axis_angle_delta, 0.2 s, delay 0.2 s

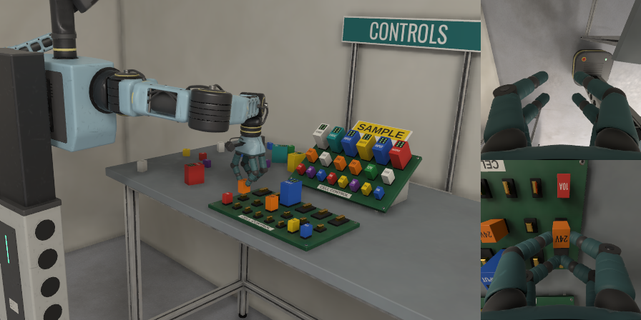R 364 -405 70, 0 1 -100, 13 99 1, 15, tips 19 -15 129, 19 16 130, -19 4 126, -19 -5 126. L 299 377 222, 0 0 -100, 0 -100 0, 34, tips 19 25 131, 19 -25 131, -19 -25 131, -19 25 131. Base. Camera -735 -1256 541, 75 60 -28, 63 -77 2

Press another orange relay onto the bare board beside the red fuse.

right position: 0.0 0.1 -0.5; rotation: 0.84 -0.50 0.20 1.3; gripper: 0.0; thumb: 0.0 2.5 -1.2; index: 0.0 -4.0 -2.7; middle: 0.0 -2.6 -1.8; ring: 0.0 2.5 -1.8
left position: 0.0 0.0 0.0; gripper: 3.5; thumb: 0.0 0.0 0.0; index: 0.0 0.0 0.0; middle: 0.0 0.0 0.0; ring: 0.0 0.0 -0.1
base: 0.0 0.0 0.0
